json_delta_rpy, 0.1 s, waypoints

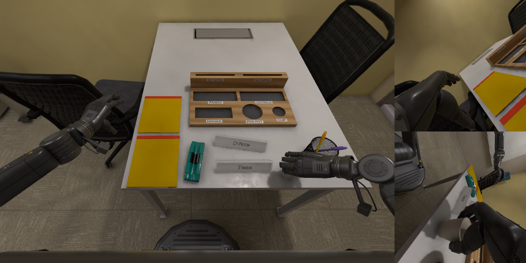R 330 -334 60, 50 0 -87, 0 100 0, 54, tips 15 7 125, 21 76 126, 4 77 125, -13 73 122, -28 74 109. L 499 291 134, 56 -15 -82, -79 21 -58, 96, tips 15 12 123, 21 -106 124, 4 -106 125, -13 -107 122, -28 -104 102. Base. Head 0 54. Camera 71 0 656, 57 0 -82, 0 -100 0

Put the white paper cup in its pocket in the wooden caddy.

{"right": {"position": {"x": 9.8, "y": -0.1, "z": 28.2}, "rotation": {"roll": 0.4, "pitch": -0.4, "yaw": -0.5}, "grip": 0.41, "thumb": {"thumb_x": 0.1, "thumb_y": 4.5, "thumb_z": 0.0}, "index": {"index_x": -0.1, "index_y": -3.0, "index_z": -0.3}, "middle": {"middle_x": 0.0, "middle_y": 0.7, "middle_z": -0.7}, "ring": {"ring_x": 0.1, "ring_y": -0.7, "ring_z": -0.1}, "little": {"little_x": 0.0, "little_y": -0.2, "little_z": 0.0}}, "left": {"position": {"x": -0.9, "y": 0.5, "z": 0.8}}, "base": {"forward": -0.2, "left": -0.1, "turn_left": 0.0}, "head": {"pan": -0.2, "tilt": -0.1}}
